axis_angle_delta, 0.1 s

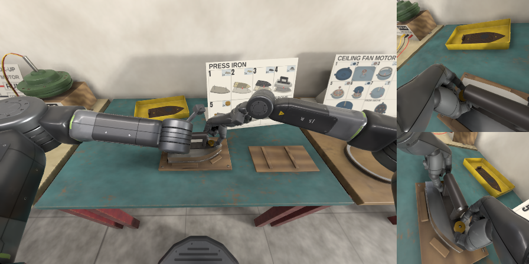R 494 -53 71, -23 18 -96, 62 78 0, 10, tips 15 29 124, 15 65 125, 7 44 73, -10 40 65, -21 39 59. L 483 82 72, 23 -19 -95, -64 -77 0, 11, tips 15 -29 125, 15 -66 126, 7 -43 75, -10 -40 66, -21 -39 59. Base. Head 0 37. Camera 167 -2 478, 68 0 -73, 0 -100 0

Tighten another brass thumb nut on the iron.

right position: 0.0 0.0 0.0; rotation: 0.03 -0.01 1.00 1.6; gripper: 0.0; thumb: 0.1 1.4 -0.4; index: 0.2 -1.3 -0.4; middle: 0.0 0.0 -0.3; ring: 0.0 0.0 -0.2; little: 0.1 0.0 -0.2
left position: -0.1 0.0 0.0; rotation: 0.22 0.04 0.97 2.0; gripper: 0.0; thumb: 0.2 -1.2 -0.4; index: 0.2 1.1 -0.4; middle: 0.0 0.0 -0.3; ring: 0.0 0.0 -0.3; little: 0.1 0.0 -0.2
base: 0.0 0.0 0.0
